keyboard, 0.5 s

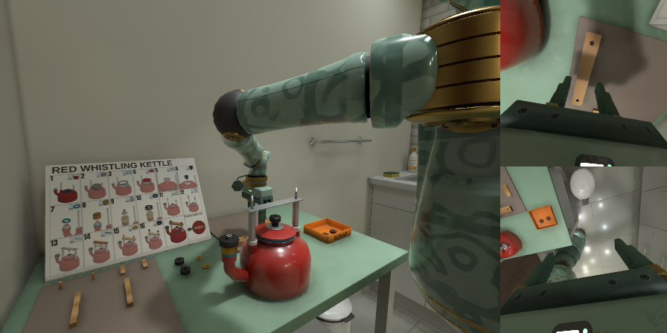R 499 -66 826, -2 100 2, 84 1 54, 110. L 21 276 705, 0 100 -1, -54 1 84, 46. Base. Camera 345, 0 13 99, 100 0 0

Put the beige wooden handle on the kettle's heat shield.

L> d1 f30 x3
